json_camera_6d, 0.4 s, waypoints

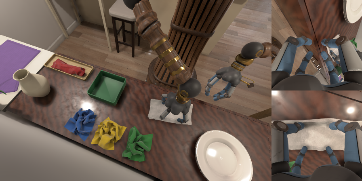R 213 121 761, -2 47 88, 60 71 -36, 112, tips 0 -66 179, 66 1 179, -1 66 179, -66 0 179. L 460 23 766, -38 77 52, 19 61 -77, 49, tips 0 34 179, 34 0 179, 0 -34 178, -34 0 178. Base. Camera 745, 2 -47 -88
{"right": {"position": [0.213, 0.121, 0.761], "rotation": [0.801, -0.522, 0.292, 0.598, 0.714, -0.364], "gripper": 0.112, "thumb": [0.000, -0.066, 0.179], "index": [0.066, 0.001, 0.179], "middle": [-0.001, 0.066, 0.179], "ring": [-0.066, 0.000, 0.179]}, "left": {"position": [0.460, 0.023, 0.766], "rotation": [0.906, 0.189, 0.379, 0.194, 0.611, -0.767], "gripper": 0.049, "thumb": [0.000, 0.034, 0.179], "index": [0.034, 0.000, 0.179], "middle": [0.000, -0.034, 0.178], "ring": [-0.034, 0.000, 0.178]}, "base": [0.000, 0.000, 0.000]}

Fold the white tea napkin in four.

{"right": {"position": [0.216, 0.123, 0.763], "rotation": [0.647, -0.670, 0.364, 0.763, 0.578, -0.290], "gripper": 0.113, "thumb": [0.000, -0.066, 0.179], "index": [0.066, 0.000, 0.179], "middle": [-0.001, 0.066, 0.179], "ring": [-0.066, 0.000, 0.179]}, "left": {"position": [0.460, 0.023, 0.766], "rotation": [0.906, 0.188, 0.379, 0.193, 0.613, -0.766], "gripper": 0.049, "thumb": [0.000, 0.034, 0.179], "index": [0.035, 0.000, 0.179], "middle": [0.000, -0.034, 0.178], "ring": [-0.034, 0.000, 0.178]}, "base": [0.000, 0.000, 0.000]}
